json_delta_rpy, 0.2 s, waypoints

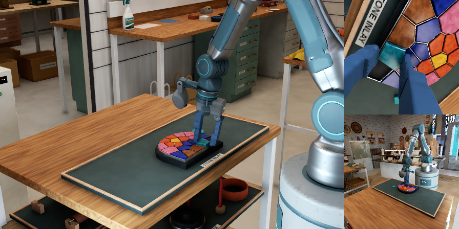R 454 -204 935, 16 -2 -99, 98 -7 16, 40. Base. Camera 134 1071 1516, 29 -89 -35, -95 -30 -1

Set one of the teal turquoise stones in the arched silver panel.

{"arm": {"position": {"x": -0.3, "y": 0.1, "z": -0.2}, "rotation": {"roll": -0.2, "pitch": 0.1, "yaw": 0.0}, "grip": 0.32}}
